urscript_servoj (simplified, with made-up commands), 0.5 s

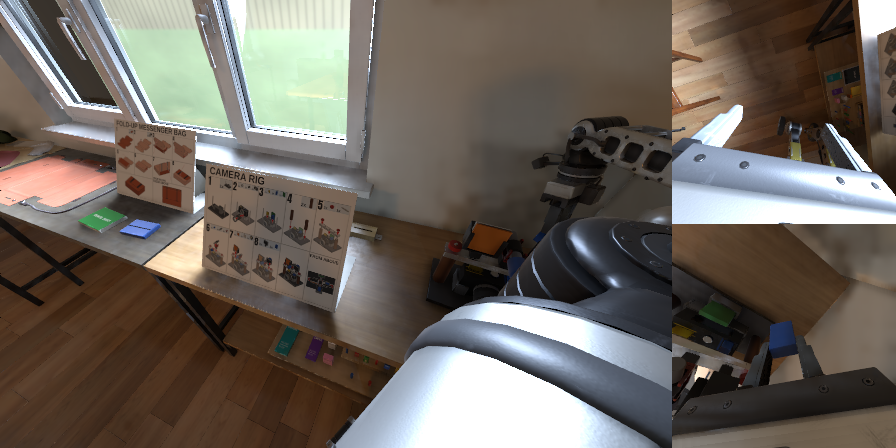R joints 89 116 -95 69 -94 94 -31, 74 -712 180, -20 5 -98, -27 -96 1, 33. L joints 136 65 -118 116 -73 90 48, 391 281 337, 15 0 -99, 0 -100 0, 110. Torso joints 418. Base. Head -40 41. Camera 104 -54 539, 58 -48 -66, -64 -76 0
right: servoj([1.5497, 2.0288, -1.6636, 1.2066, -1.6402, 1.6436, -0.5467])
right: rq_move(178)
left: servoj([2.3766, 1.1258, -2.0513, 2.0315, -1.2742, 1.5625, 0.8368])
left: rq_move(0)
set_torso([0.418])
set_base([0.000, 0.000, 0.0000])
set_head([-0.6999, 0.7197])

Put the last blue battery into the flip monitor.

right: servoj([1.1882, 2.2658, -1.3476, 1.5081, -1.2535, 1.7476, 0.2944])
right: rq_move(189)
left: servoj([2.3766, 1.1264, -2.0511, 2.0307, -1.2740, 1.5623, 0.8358])
